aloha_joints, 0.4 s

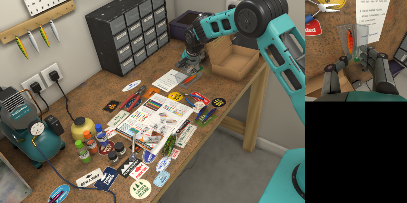R joints 17 42 85 8 29 -15, 623 -222 79, 35 -23 -91, 93 -8 37, 19, tips 0 -18 122, 19 16 123, 0 16 123, -19 16 123. Camera 67 565 744, 55 -52 -65, -76 -63 -14
[0.297, 0.738, 1.481, 0.132, 0.507, -0.264, 0.18, 0.000, -0.018, 0.122, 0.019, 0.016, 0.123, 0.000, 0.016, 0.123, -0.019, 0.016, 0.123]

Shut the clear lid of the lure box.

[0.297, 0.728, 1.478, 0.133, 0.521, -0.266, 0.18, 0.000, -0.017, 0.122, 0.019, 0.015, 0.123, 0.000, 0.016, 0.123, -0.019, 0.016, 0.123]
